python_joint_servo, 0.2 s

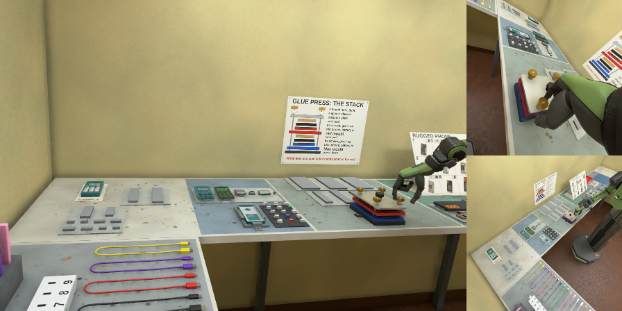R joints -41 27 128 -51 35, 278 -255 91, 2 1 -100, 98 -19 2, 23, tips 17 25 124, 15 81 127, 6 44 75, -10 40 66. Torso joints 825. Base. Camera 535 1051 478, 28 -93 -23, -95 -30 7
arm.servo_j([-0.707, 0.468, 2.233, -0.888, 0.617])
arm.gripper.move(0.023)
arm.move_thumb(0.017, 0.025, 0.124)
arm.move_index(0.015, 0.081, 0.127)
arm.move_middle(0.006, 0.044, 0.075)
arm.move_ring(-0.010, 0.040, 0.066)
torso.move(0.825)
base.move(0.000, 0.000, 0.000)

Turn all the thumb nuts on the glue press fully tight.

arm.servo_j([-0.605, 0.468, 2.184, -0.936, 0.605])
arm.gripper.move(0.017)
arm.move_thumb(0.015, 0.024, 0.124)
arm.move_index(0.015, 0.067, 0.125)
arm.move_middle(0.006, 0.043, 0.074)
arm.move_ring(-0.010, 0.040, 0.067)
base.move(0.000, 0.000, -0.002)
